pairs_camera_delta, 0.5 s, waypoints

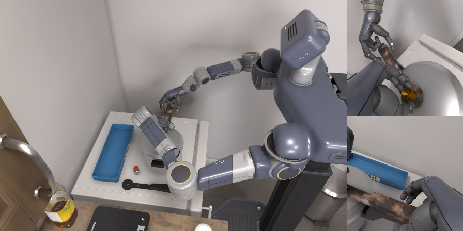R -20 -24 1325, -20 89 40, -97 -24 3, 44, tips 15 17 124, 24 76 126, 6 77 125, -10 40 66, -21 39 60. L -54 91 1191, 2 73 68, -36 64 -68, 21, tips 14 -28 124, 25 -65 126, 6 -64 125, -10 -40 60, -21 -39 54. Base. Camera 1894, -2 -73 -68

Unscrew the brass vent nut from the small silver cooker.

R: position x=+0 y=+0 z=+0 rotation rx=+0.0 ry=+0.0 rz=+0.0 grip=+1 thumb thumb_x=+0 thumb_y=-1 thumb_z=-1 index index_x=+0 index_y=+0 index_z=+0 middle middle_x=+0 middle_y=+0 middle_z=+0 ring ring_x=+0 ring_y=+1 ring_z=-1 little little_x=+0 little_y=+0 little_z=+0 | L: position x=+0 y=+0 z=-1 rotation rx=-0.5 ry=-31.3 rz=-29.6 grip=-14 thumb thumb_x=+3 thumb_y=-15 thumb_z=-4 index index_x=-3 index_y=+10 index_z=-3 middle middle_x=+0 middle_y=+8 middle_z=-3 ring ring_x=-1 ring_y=-2 ring_z=-3 little little_x=+0 little_y=-1 little_z=-2 | base forward=+1 left=-1 turn_left=+0.1
